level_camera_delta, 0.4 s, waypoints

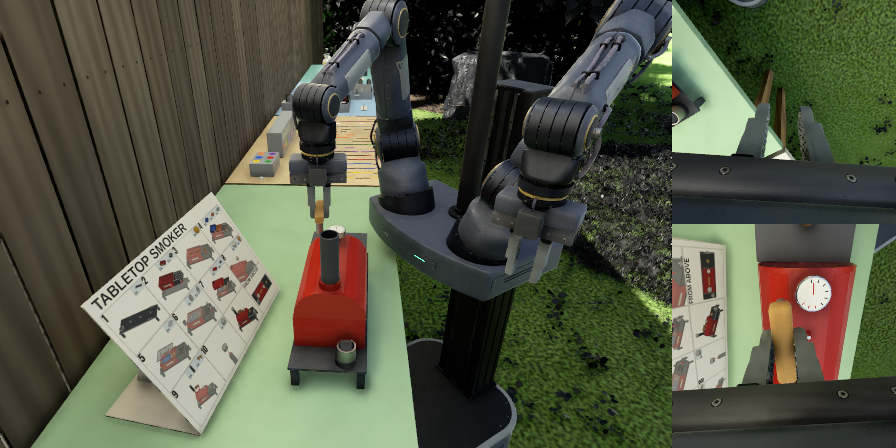R -38 401 785, 0 100 1, 100 0 0, 17. L 286 378 536, 0 100 0, 77 0 -64, 26. Base. Camera 675, 0 48 88, 100 1 0

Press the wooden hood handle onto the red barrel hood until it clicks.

R528511441499509500492 L500500500 B500500500
